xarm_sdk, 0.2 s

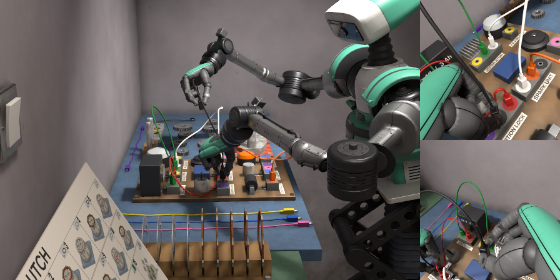R 535 -119 199, -20 71 -67, 97 26 -1, 1, tips 15 36 124, 16 59 125, 7 44 66, -10 42 59, -22 41 53. L 479 60 58, -13 -30 -94, -87 49 -4, 1, tips 16 -34 124, 17 -55 126, 6 -45 63, -10 -43 56, -22 -42 51. Base. Camera 494 1531 591, 1 -96 -29, -100 0 -2
right.set_servo_cartesian([535.3, -118.9, 199.3, -179.3, -47.8, 104.6])
right.set_gripper_position(11)
right.move_thumb(14.9, 35.6, 124.1)
right.move_index(15.7, 59.4, 124.9)
right.move_middle(6.7, 44.4, 65.6)
right.move_ring(-10.0, 42.1, 58.9)
right.move_little(-21.7, 40.8, 53.5)
left.set_servo_cartesian([479.3, 59.7, 58.0, -177.8, -19.3, -120.3])
left.set_gripper_position(12)
left.move_thumb(16.0, -33.9, 124.1)
left.move_index(16.9, -55.4, 125.9)
left.move_middle(6.2, -45.1, 62.5)
left.move_ring(-10.3, -42.9, 56.0)
left.move_little(-22.0, -41.9, 50.6)
base.move(0.0, 0.0, 0.0)

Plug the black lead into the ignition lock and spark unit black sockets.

right.set_servo_cartesian([535.7, -118.9, 199.3, -179.3, -47.8, 104.6])
right.set_gripper_position(4)
right.move_thumb(15.8, 40.3, 123.0)
right.move_index(16.3, 55.6, 123.7)
right.move_middle(6.4, 44.1, 65.2)
right.move_ring(-10.2, 42.3, 58.1)
right.move_little(-21.3, 40.8, 53.6)
left.set_servo_cartesian([478.1, 60.5, 48.8, -178.7, -20.3, -120.3])
left.set_gripper_position(0)
left.move_thumb(17.0, -54.4, 116.6)
left.move_index(19.9, -34.0, 115.9)
left.move_middle(6.2, -45.1, 62.4)
left.move_ring(-10.6, -42.4, 55.7)
left.move_little(-21.4, -41.4, 51.0)
base.move(0.0, -0.1, 0.0)
